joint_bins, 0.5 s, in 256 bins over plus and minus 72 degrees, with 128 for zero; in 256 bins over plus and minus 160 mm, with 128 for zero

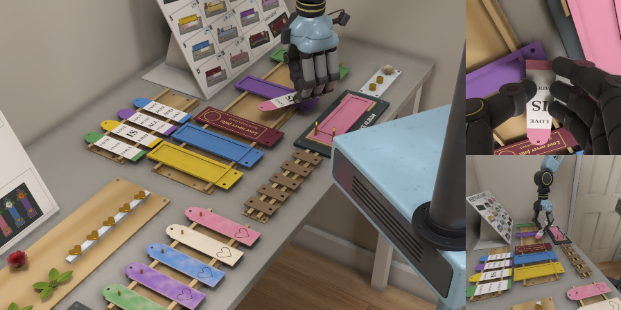R joints 26 39 37 125 -47 31 -139, 580 41 61, 0 0 -100, -100 -9 0, 14, tips 0 -20 175, 30 17 178, 0 18 178, -30 18 178. Torso joints 516. Camera -551 719 853, 73 -33 -60, -41 -91 -1

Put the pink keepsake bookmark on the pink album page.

152 128 133 138 113 125 84 20 128 128 128 128 128 128 128 128 128 128 128 128 128
